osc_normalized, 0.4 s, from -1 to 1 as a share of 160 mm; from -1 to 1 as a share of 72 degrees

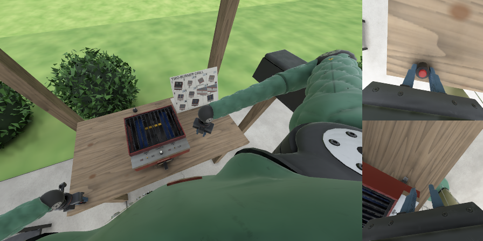R 420 -277 206, 0 0 -100, -71 -70 0, 32. L 347 523 20, 0 0 -100, 0 -100 0, 31. Base. Head -21 56. Camera 125 -24 892, 52 -21 -83, -36 -93 0

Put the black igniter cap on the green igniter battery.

[0.000, 0.000, 0.000, 0.000, 0.000, 0.000, 0.42, 0.006, 0.005, -0.004, 0.000, 0.000, 0.000, 0.99, 0.000, 0.000, 0.000, 0.000, 0.000]
